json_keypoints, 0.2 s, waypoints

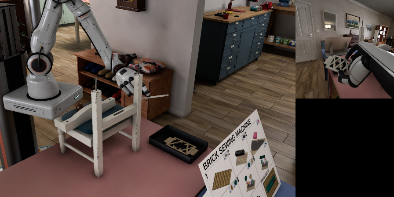R 607 64 888, 73 -9 -67, 33 -83 46, 37, tips 27 31 164, 22 114 165, 9 64 90, -14 61 80, -32 60 73. Base. Camera 955 -1099 1460, -26 86 -44, 95 31 5
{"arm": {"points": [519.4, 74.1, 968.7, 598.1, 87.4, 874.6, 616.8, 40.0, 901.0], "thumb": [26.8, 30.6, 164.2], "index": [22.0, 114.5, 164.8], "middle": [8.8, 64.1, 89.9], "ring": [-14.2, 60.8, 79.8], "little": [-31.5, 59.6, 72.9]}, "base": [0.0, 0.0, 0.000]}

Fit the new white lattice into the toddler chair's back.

{"arm": {"points": [545.9, 73.7, 989.8, 633.2, 82.6, 905.3, 651.0, 55.2, 931.1], "thumb": [22.4, 55.1, 149.1], "index": [28.0, 71.0, 147.9], "middle": [8.8, 63.8, 90.5], "ring": [-14.3, 61.0, 79.3], "little": [-31.1, 59.6, 73.0]}, "base": [-0.4, -0.1, 0.000]}
